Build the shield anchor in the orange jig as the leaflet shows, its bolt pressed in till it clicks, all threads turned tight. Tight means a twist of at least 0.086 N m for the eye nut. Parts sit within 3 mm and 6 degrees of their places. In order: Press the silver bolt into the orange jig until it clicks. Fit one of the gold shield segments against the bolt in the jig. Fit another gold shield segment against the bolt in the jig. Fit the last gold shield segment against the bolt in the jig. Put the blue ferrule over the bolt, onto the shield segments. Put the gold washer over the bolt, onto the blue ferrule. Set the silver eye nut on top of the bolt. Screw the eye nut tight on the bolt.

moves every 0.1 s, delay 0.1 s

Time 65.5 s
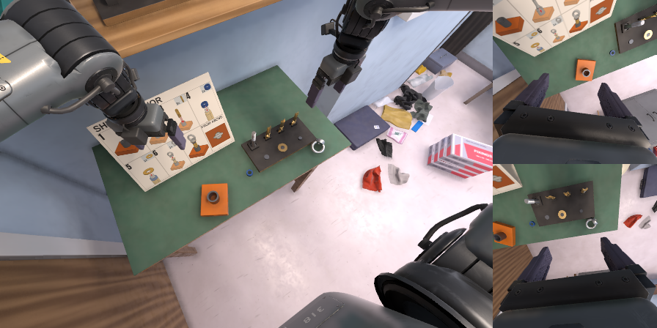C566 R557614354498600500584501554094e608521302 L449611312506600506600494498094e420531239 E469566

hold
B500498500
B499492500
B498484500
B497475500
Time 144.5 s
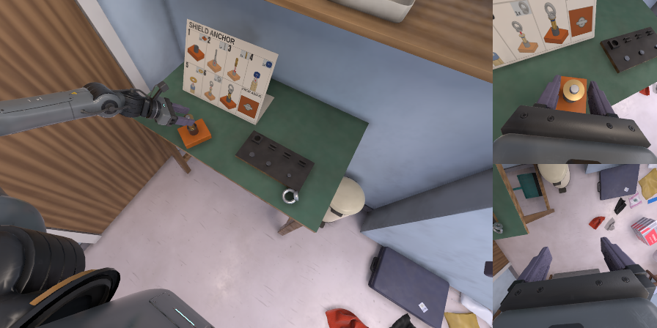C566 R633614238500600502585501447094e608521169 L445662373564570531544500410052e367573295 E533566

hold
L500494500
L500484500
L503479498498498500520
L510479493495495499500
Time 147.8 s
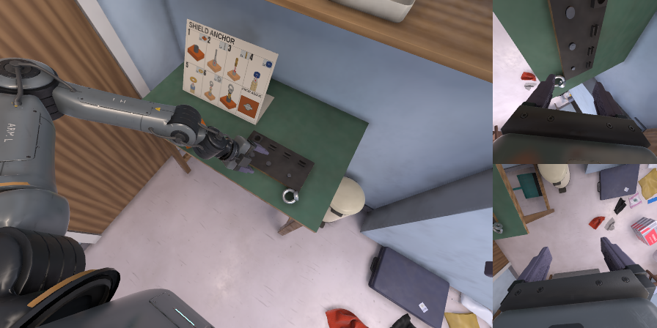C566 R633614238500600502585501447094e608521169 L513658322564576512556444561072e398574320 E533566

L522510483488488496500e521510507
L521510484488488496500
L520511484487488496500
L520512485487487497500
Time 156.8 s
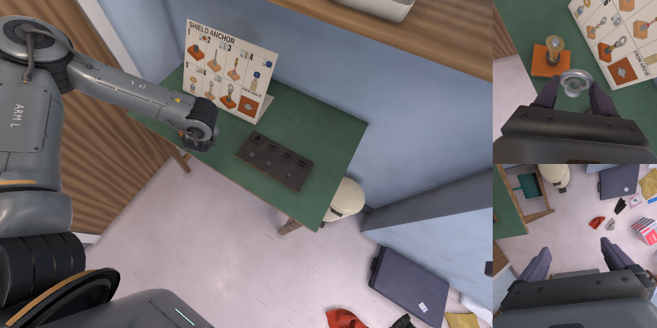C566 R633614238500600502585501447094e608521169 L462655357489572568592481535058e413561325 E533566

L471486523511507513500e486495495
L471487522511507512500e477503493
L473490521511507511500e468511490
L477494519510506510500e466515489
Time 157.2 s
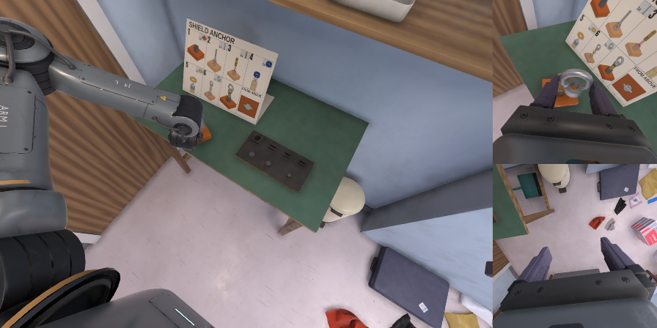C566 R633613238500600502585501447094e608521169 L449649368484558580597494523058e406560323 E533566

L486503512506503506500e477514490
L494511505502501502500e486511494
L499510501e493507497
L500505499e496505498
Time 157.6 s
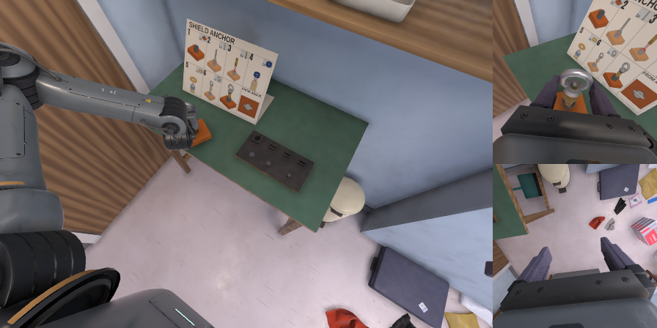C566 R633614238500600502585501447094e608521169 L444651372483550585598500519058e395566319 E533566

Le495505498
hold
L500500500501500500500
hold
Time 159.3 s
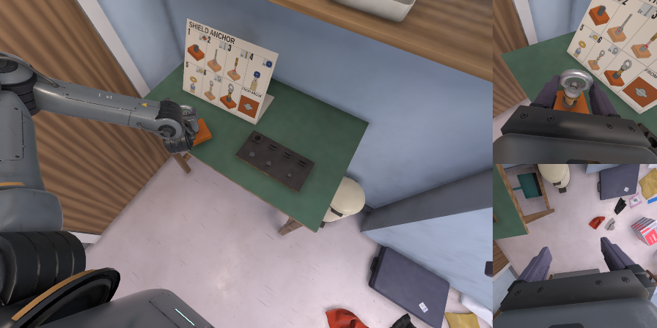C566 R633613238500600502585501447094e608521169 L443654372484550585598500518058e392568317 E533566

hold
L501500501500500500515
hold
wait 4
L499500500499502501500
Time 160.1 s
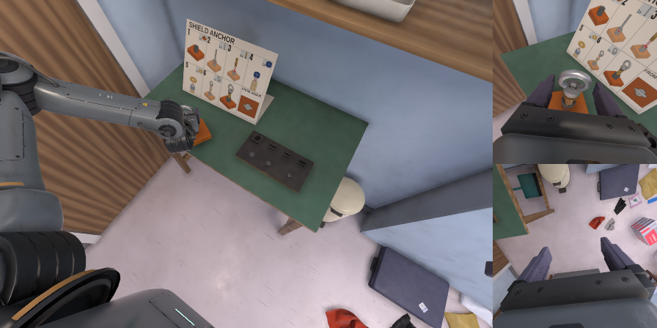C566 R633613238500600502585501447094e608521169 L444654372484550585598500518073e392568318 E533566

L499500500497504503500e492492495
L500499501495507504500e486490490
R500500500 L502499500493510505500e480491487
L502498501492512505500e476495483
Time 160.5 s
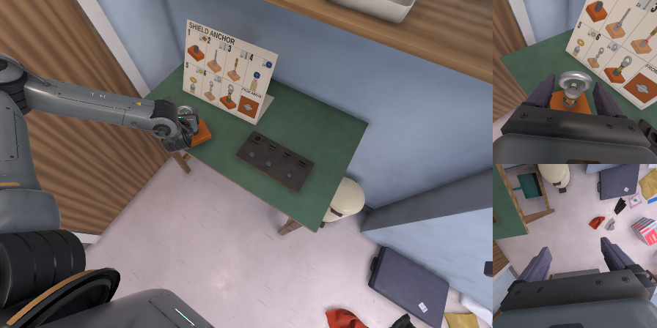C566 R633614238500600502585501447094e608521169 L444654372487553584599504512073e389565316 E533566

L502499501491514505500e474499482
L502499500491514506500e476506482
L502498500491514506500
L501498501491514506500e484506487
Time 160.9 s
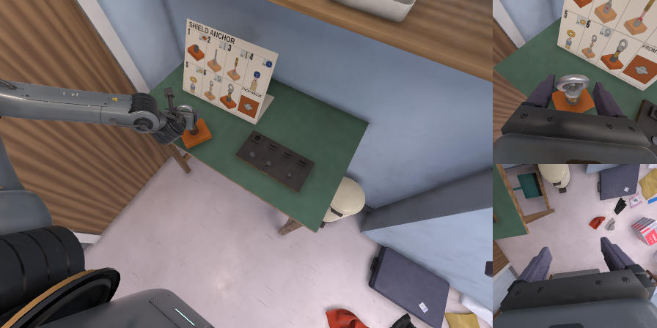C566 R633613238500600502585501447094e608521169 L444653372497562578599512494073e379565308 E533566

L501498501491514506500e487507488
L500499500491513507500
L500499500491513507500e496501497
L501498501491513506500
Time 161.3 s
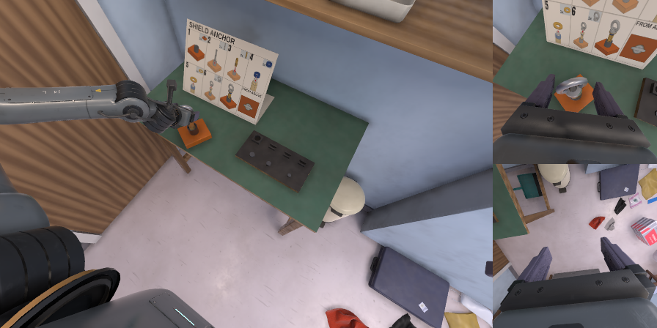C566 R633614238500600502585501447094e608521169 L445653372507574567593519469073e374567303 E533566

L500499500491513506500
L501498500491513506500e501500502
L500498500491513506500
L499499499490514507500
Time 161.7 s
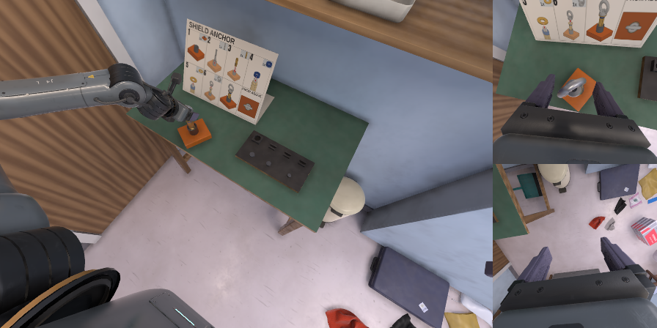C566 R633614238500600502585501447094e608521169 L445652373512582556584522450073e374567303 E533566

L500498500491514507500
L500498500491513506500
L500498500491513506500
L499497500491513506500
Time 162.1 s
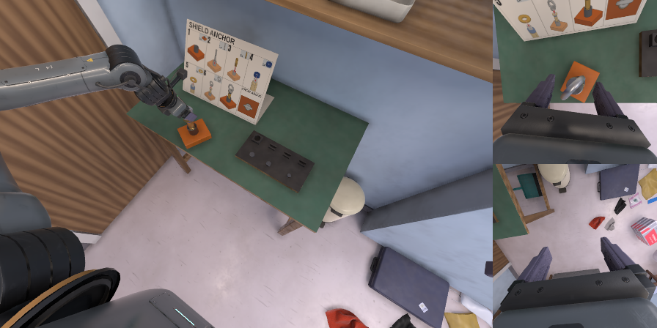C566 R633613238500600502585501447094e608521169 L445651372513591539567520429073e377565306 E533566

L499497500491513506500
L499498499491513507500
L499498499491513507500
L499498500491513506500
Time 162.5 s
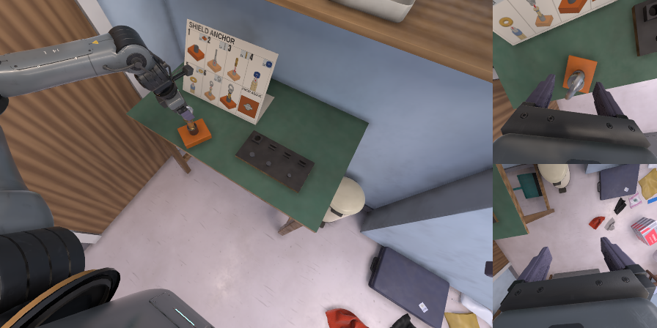C566 R633614238500600502585501447094e608521169 L445650372511597523550515414073e383563311 E533566

L498498500491513506500
L498498500491513507469
L498498500492512506500
L499498499493510505500
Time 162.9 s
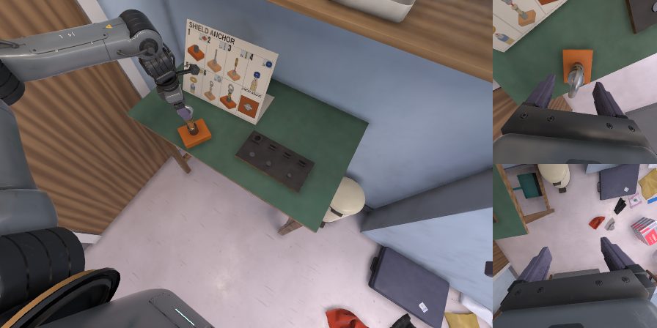C566 R633614238500600502585501447094e608521169 L444649372505600508530506405073e391559316 E533566

L499498499495507503500
L500499500498504502500
L499500500
hold
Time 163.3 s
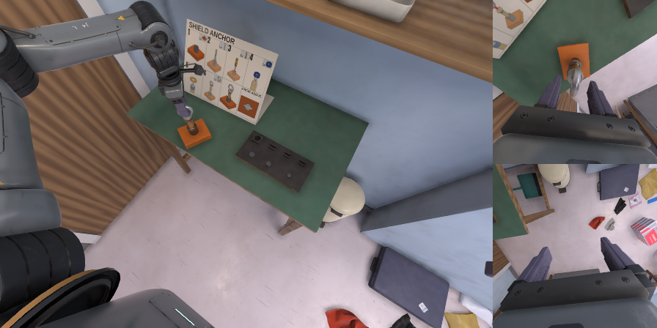C566 R633613238500600502585501447094e608521169 L444648372500600500519500402043e397558319 E533566

L500500500500500500468
hold
hold
hold
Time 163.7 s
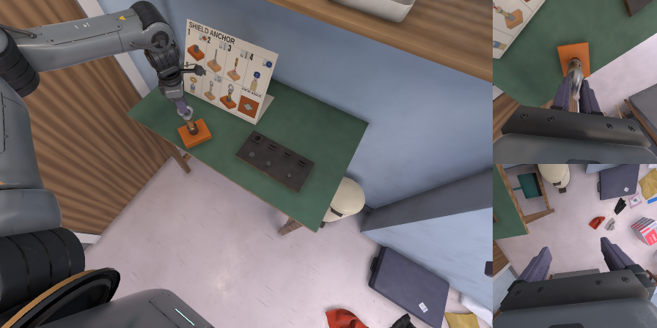C566 R633613238500600502585501447094e608521169 L444648372500600500518500402021e397558319 E533566

hold
hold
L499500501500514500540
L499500501500529500540
L500500501500534500540
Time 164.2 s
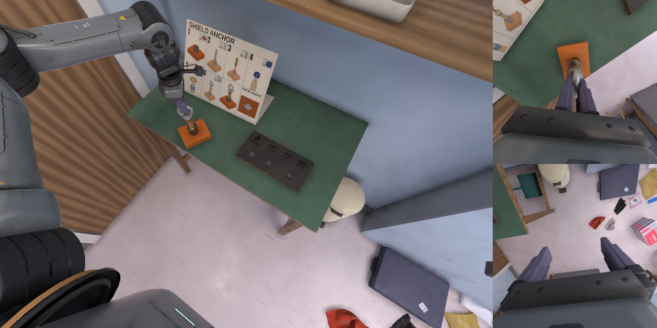C566 R633613238500600502585501447094e608521169 L444648372500600500510500401012e397558319 E533566

L500500500500529500540
L500500500500502500533
L500500500500472500500
L500500500500455500500
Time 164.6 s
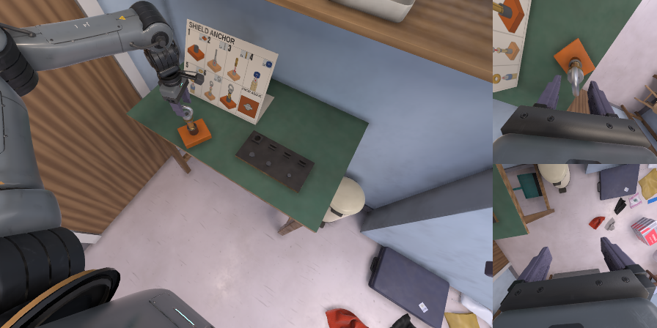C566 R633613238500600502585501447094e608521169 L443648372500600500479500402059e398557319 E533566

L500500500500448500500e499503500
L500500500500446500500
L500500500500446500500
L500501499500446500500e500501500
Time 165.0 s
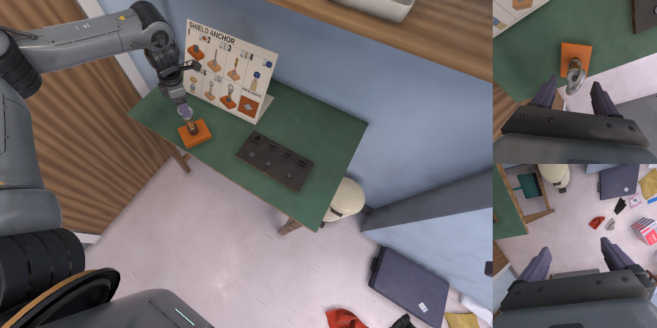C566 R633614238500600502585501447094e608521169 L444648372500600500551500414064e397559319 E533566

L500500500500446500500e501496500
L500499500500446500500
L500500500500446500500
L500501500500446500500e500500500
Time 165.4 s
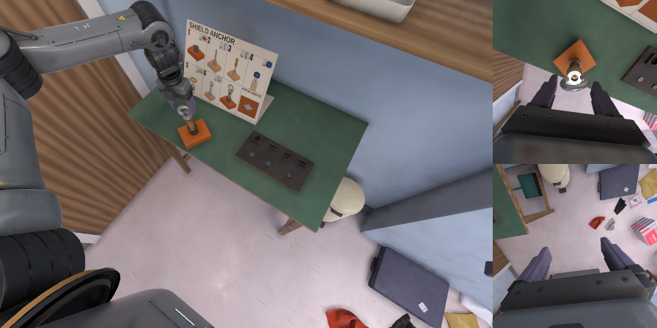C566 R633614238500600502585501447094e608521169 L443649372500600500598500479064e397560319 E533566

L500500500500446500460e501497500
L501499500500446500460
L500500500500446500460e500501500
L500500500500446500500e501496500
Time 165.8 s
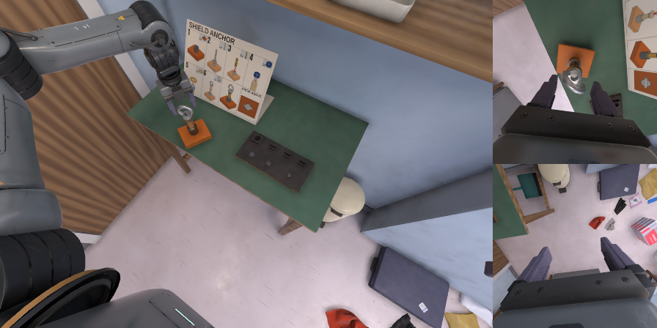C566 R633614238500600502585501447094e608521169 L444648372500600500582500558064e397560319 E533566

L500500500500446500500
L500500500500451501460
L499501500500461501500
L500500500500493500500
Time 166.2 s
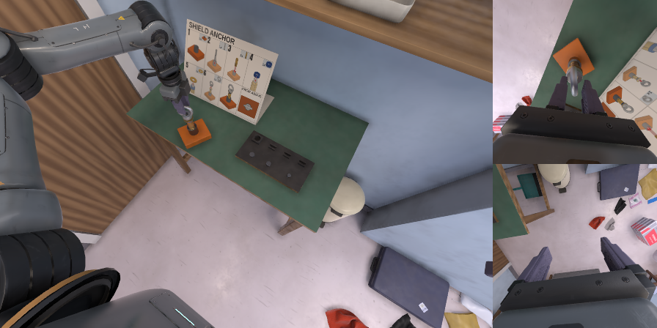C566 R633613238500600502585501447094e608521169 L443649372500600500524500597029e397560319 E533566

L500500501500526499500e501495500
L500500501500545500497
L500500501500552500500
L500500501500555500500
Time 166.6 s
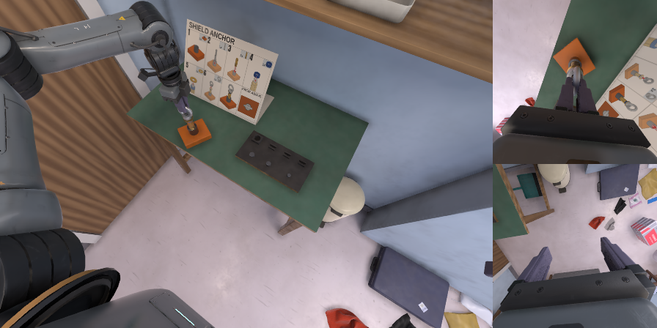C566 R633614238500600502585501447094e608521169 L443649372500600500538500593012e397559320 E533566

L500500501500555500500e502494500
L500500501500555500500
L500500501500555499500
L500500501500555499500
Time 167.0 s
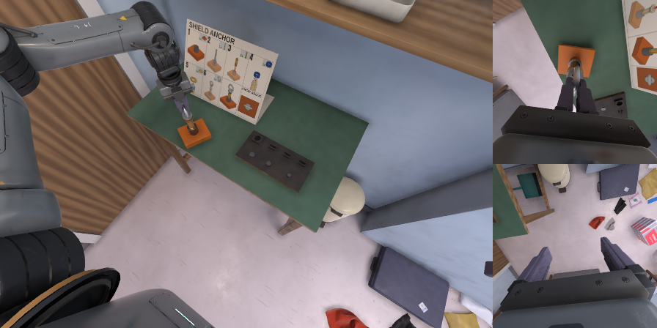C566 R633614238500600502585501447094e608521169 L443649372499600500594501535012e398557320 E533566

L501500501500555500500
L501500501500555500500
L501500501500554500500
L501500501500554499500e503492500
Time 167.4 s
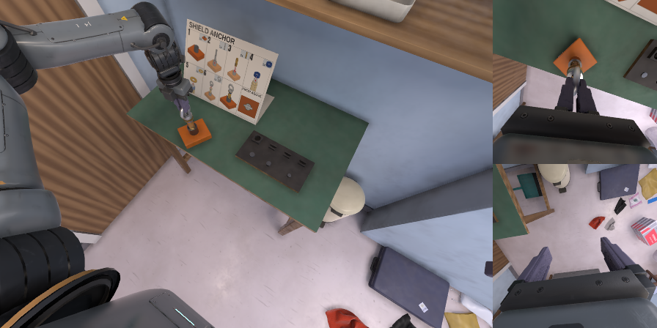C566 R633614238500600502585501447094e608521169 L443649372499600499589500454012e398556320 E533566

L501500501500554499540
L501500501500554500540e501498500
L501500501500553500540e499503500
L501500501500549499540
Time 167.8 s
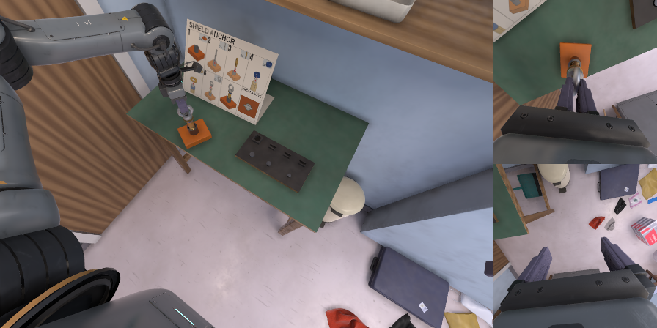C566 R633614238500600502585501447094e608521169 L443649372499600500526500404012e399553319 E533566

L501500501500539499540
L500500500500507500536
L500500500500474500500
L500500500500455500500
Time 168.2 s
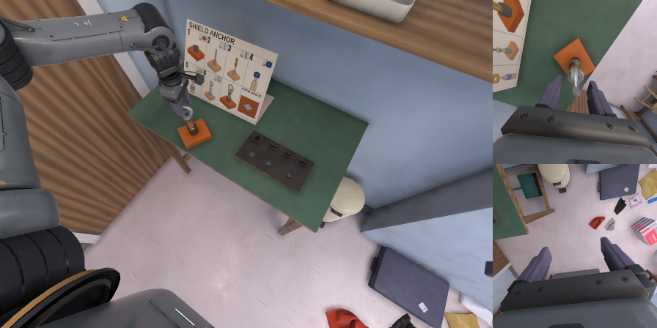C566 R633614238500600502585501447094e608521169 L444649372500600500479500402057e399554319 E533566

L499500499500448500500
L500500500500446500500
L500500500500446500500e499503500
L500500500500446500500
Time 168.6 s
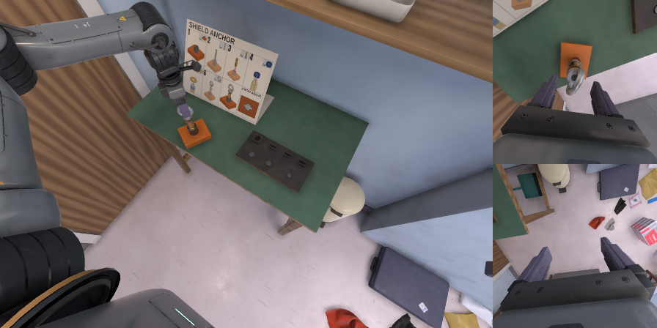C566 R633614238500600502585501447094e608521169 L443649372500600500542500409064e398557319 E533566

L500500500500446500500e500501500
L500500500500446500500
L500499500500446500500
L500500500500446500500
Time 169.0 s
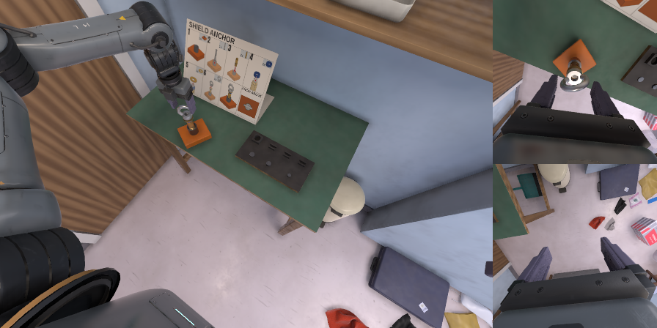C566 R633613238500600502585501447094e608521169 L444648372500600500598500479064e397558319 E533566

L500501500500446501460
L500500500500446500460e502501501
L500500500500446500460e501496500
L500500500500446500500
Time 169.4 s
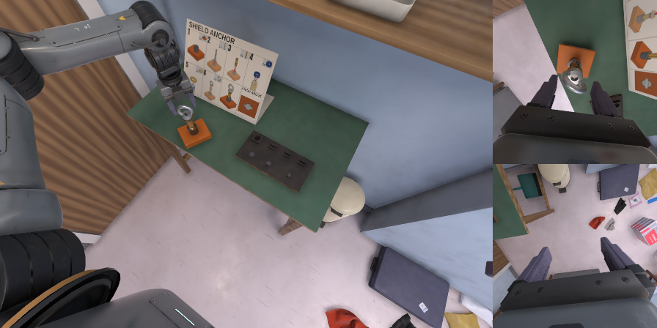C566 R633613238500600502585501447094e608521169 L443649372500600500582500558064e397560319 E533566

L500500500500446500460
L500500500500450500468e500501500
L500500500500459500500e501496500
L501500500500476500500
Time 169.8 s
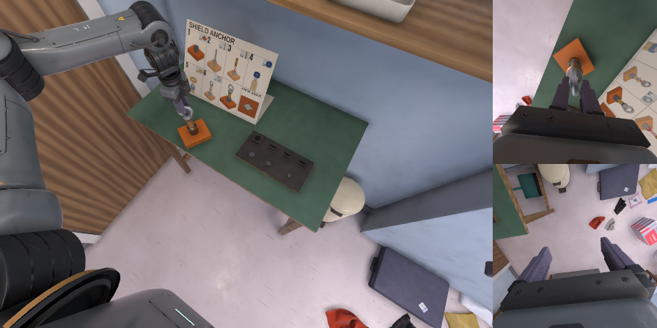C566 R633614238500600502585501447094e608521169 L443649372500600500515500599021e397560319 E533566

L501500501500492500500
hold
hold
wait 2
L501500501500518500500e501496500
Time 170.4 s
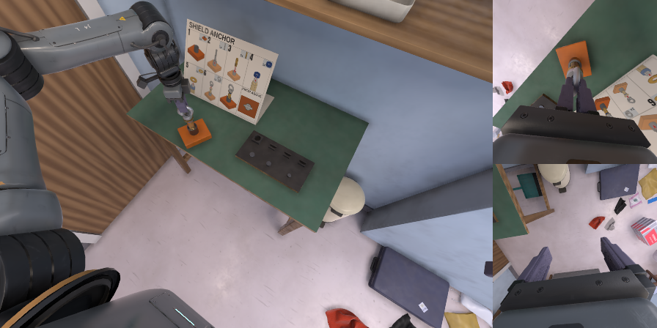C566 R633614238500600502585501447094e608521169 L443649372500600499493501600012e397560320 E533566

L501500501500537500500
L501500501500547500500
L501500501500553499500e500493499
L501500501500555499500
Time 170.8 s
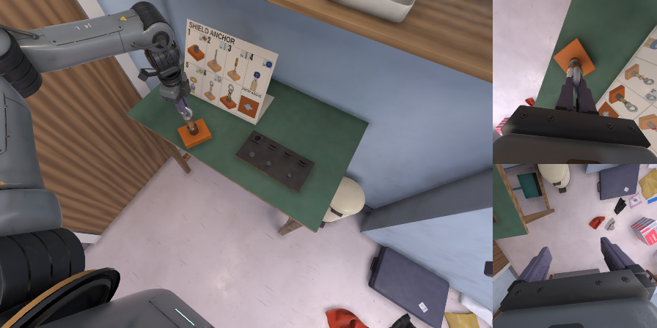C566 R633614238500600502585501447094e608521169 L443649372499600499528501596012e398558320 E533566

L501500501500555500500
L501500501500555500500
L501500500500555499500e501492499
L501500500500554499500
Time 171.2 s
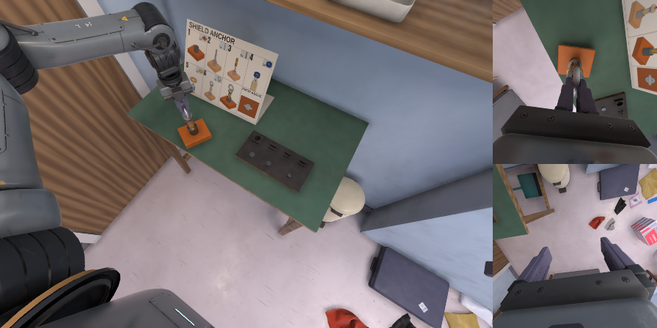C566 R633614238500600502585501447094e608521169 L443649372499600499594501535012e399556320 E533566

L501500501500554500500e501498500
L500500500500554500500
L500500500500554499500
L500500501500554500500e499502500
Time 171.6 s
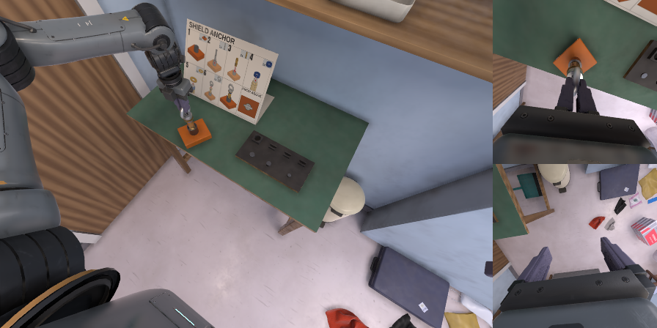C566 R633614238500600502585501447094e608521169 L443649372499600499593500464012e399554320 E533566

L500500501500555500540
L500500501500555499540
L500500501500553500540e499503500
L500500501500549500540
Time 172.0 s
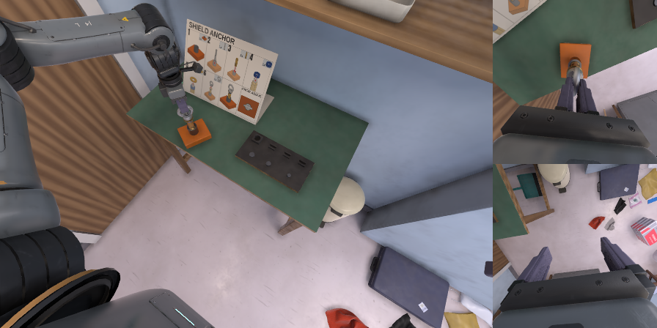C566 R633614238500600502585501447094e608521169 L443649372500600500536500407012e399554319 E533566

L500500501500539500540
L500500500500507500537
L500500499500473500500
L500500500500455500500e499503500
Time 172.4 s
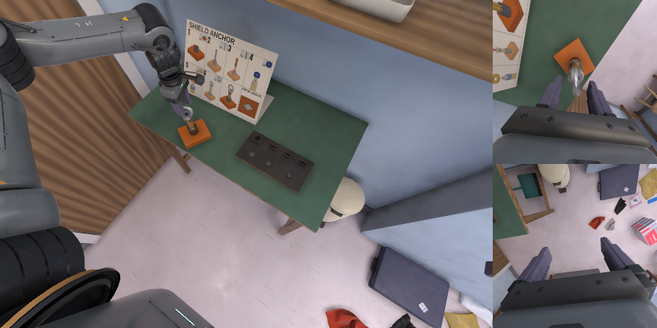C566 R633614238500600502585501447094e608521169 L444649372499600500475500403048e399554320 E533566

L500500500500448500500
L500500500500446500500
L499500500500446500500e498505500
L500500500501446500500e500500500
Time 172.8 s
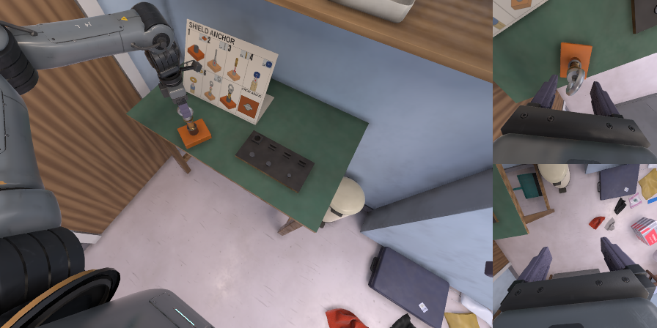C566 R633613238500600502585501447094e608521169 L443649372500600499551500414063e398557320 E533566

L500500500501446500500
L500500500500446500500
L500500500500446500500
L500500500500446500500
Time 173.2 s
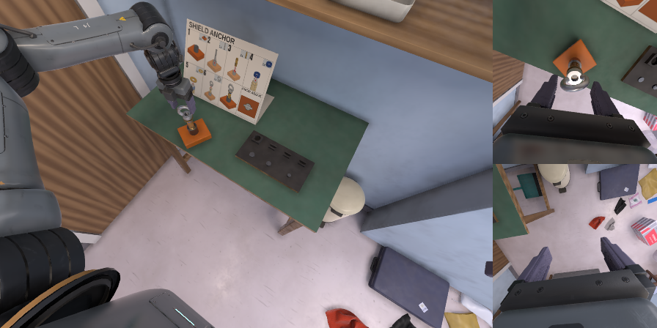C566 R633613238500600502585501447094e608521169 L443649372500600500598500479063e397558319 E533566

L500500500500446500460e499503500
L500500500500446500460
L501500500500446500460e501497500
L500501499500446500500
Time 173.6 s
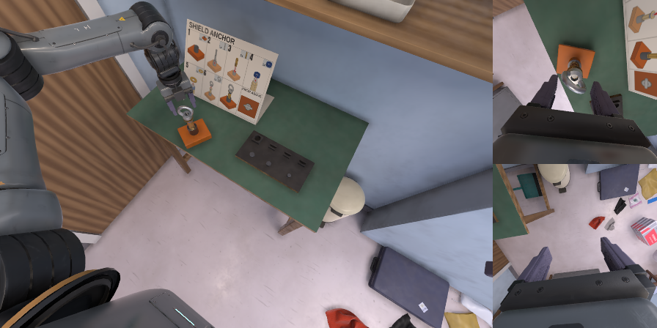C566 R633614238500600502585501447094e608521169 L444649372500600500582500558063e397560319 E533566

L500499500500446500500
L499500500500451500460e499502500
L500500500500462500500e501495500
L500500500500493500500
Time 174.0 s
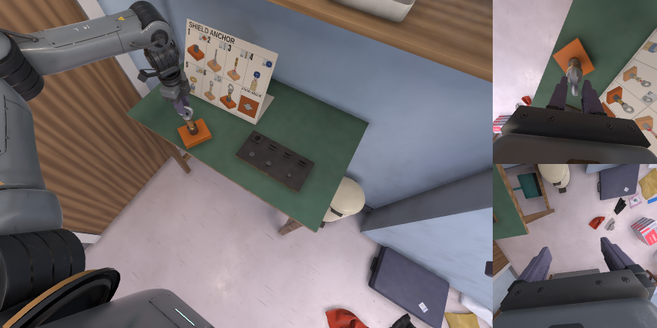C566 R633613238500600502585501447094e608521169 L443649372500600500516500599022e397560319 E533566

L501500501500526500500
L501500501500545500500e504493501
L501500501500552500500
L501500501500554500500
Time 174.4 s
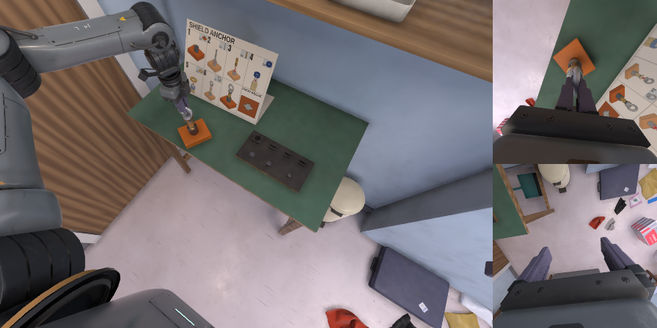C566 R633614238500600502585501447094e608521169 L443649372500600500538500592012e398558319 E533566

L501500501500554500500
L501500500500554500500
L501500500500555500500
L501500501500555499500
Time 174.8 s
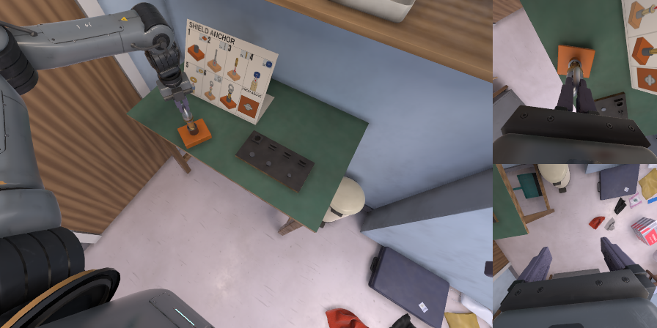C566 R633614238500600502585501447094e608521169 L443649372499600500594501535012e398556320 E533566

L500500501500554499500
L500500500500554500500
L500500500500554500500
L500500500500554500500
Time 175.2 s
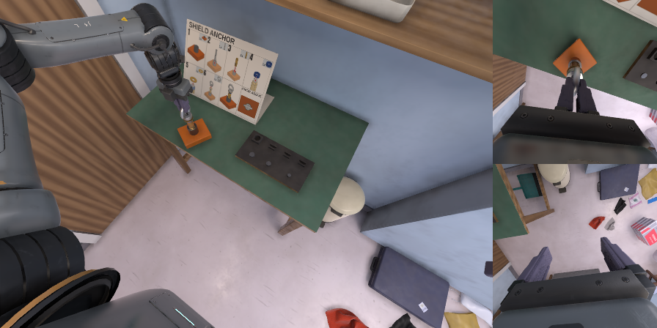C566 R633614238500600502585501447094e608521169 L443649372500600500593500463012e399555319 E533566

L500500501500554500540e500500500
L500500501500554500540
L500500501500553500540e499503500
L500500501500549500540
